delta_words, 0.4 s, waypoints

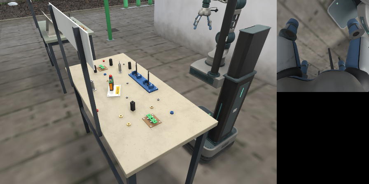R 581 457 1682, 0 100 0, -85 0 -53, 160, tips 0 -93 158, 93 0 158, 0 93 158, -93 0 158. Base. Camera 732, -1 58 81, 100 2 0

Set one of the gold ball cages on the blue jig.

R right 0 tipaway 0 B568503549
